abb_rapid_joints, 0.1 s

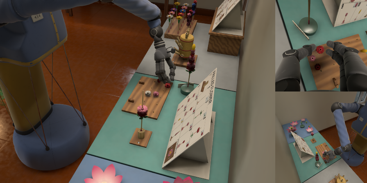R joints 108 -11 -127 86 -76 -6 -71, 841 117 68, 46 -36 -81, -31 -92 23, 32, tips 0 -28 176, 15 26 178, -15 27 178. Torso joints 568. Camera 1182 -1127 981, -31 72 -62, 92 40 1
MoveAbsJ [108.3,-11.0,-126.9,85.5,-75.6,-5.5,-70.9], vmax, fine, tool0;
g_MoveTo 31.7;
Set_thumb [0.0,-27.7,176.4];
Set_index [15.2,26.3,178.1];
Set_middle [-15.2,26.7,178.2];
Set_torso [568.3];

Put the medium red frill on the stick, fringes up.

MoveAbsJ [107.7,-10.7,-127.4,85.6,-75.1,-6.2,-70.8], vmax, fine, tool0;
g_MoveTo 31.8;
Set_thumb [0.0,-27.9,176.5];
Set_index [15.2,26.7,178.2];
Set_middle [-15.2,26.5,178.3];
